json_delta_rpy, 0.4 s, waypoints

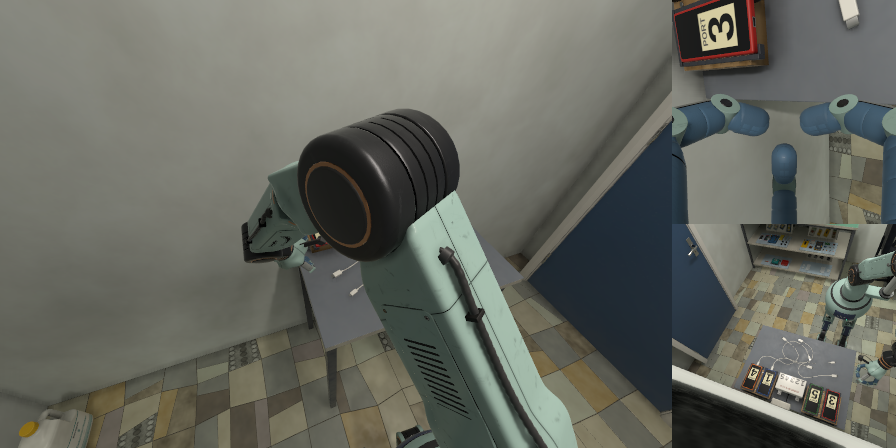R 533 123 125, 45 -35 -82, -64 51 -57, 24, tips 0 -20 132, 17 10 133, -17 10 132. Base. Camera 50 184 713, 68 -23 -70, -32 -95 0

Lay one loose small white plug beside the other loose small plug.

{"arm": {"position": {"x": -12.0, "y": -37.4, "z": -0.1}, "rotation": {"roll": 0.5, "pitch": 1.3, "yaw": -34.7}, "thumb": {"thumb_x": 0.0, "thumb_y": 0.4, "thumb_z": -0.1}, "index": {"index_x": 0.0, "index_y": 0.1, "index_z": -0.1}, "middle": {"middle_x": -0.1, "middle_y": 0.0, "middle_z": -0.1}}, "base": {"forward": -0.1, "left": 0.0, "turn_left": 0.0}}
